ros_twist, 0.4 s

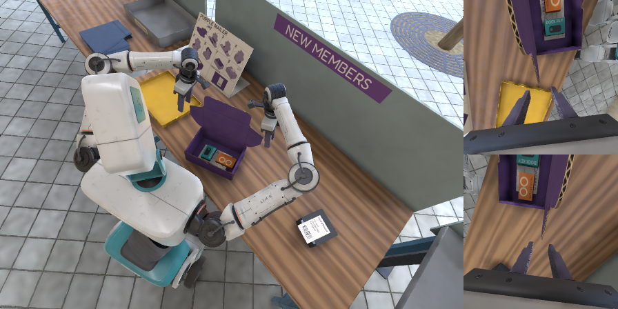R 497 -258 193, -1 -18 -98, 100 5 -2, 40. L 473 162 194, -3 17 -98, -100 -6 2, 55. Base. Camera -86 -295 986, 48 16 -86, 47 -88 10

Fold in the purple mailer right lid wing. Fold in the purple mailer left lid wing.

right_twist: {linear: {x: 0.000, y: 0.000, z: 0.000}, angular: {x: 0.00, y: 0.00, z: 0.00}}
right_gripper: {position: 0.040}
left_twist: {linear: {x: 0.000, y: 0.000, z: 0.000}, angular: {x: 0.00, y: 0.00, z: 0.00}}
left_gripper: {position: 0.049}
cmd_vel: {linear: {x: 0.000, y: 0.000}, angular: {z: 0.000}}
